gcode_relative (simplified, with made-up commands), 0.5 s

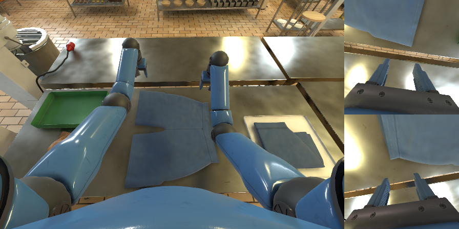R 672 -200 173, 24 0 -97, 0 100 0, 59. L 776 194 173, 24 0 -97, 1 100 0, 58. Base. Head 0 57. Camera 101 0 764, 54 0 -84, 0 -100 0

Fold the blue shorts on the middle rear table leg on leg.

T1 G91 G1 X0.4 Y-0.1 Z-42.8
T2 G91 G1 X0.3 Y0.0 Z-42.9
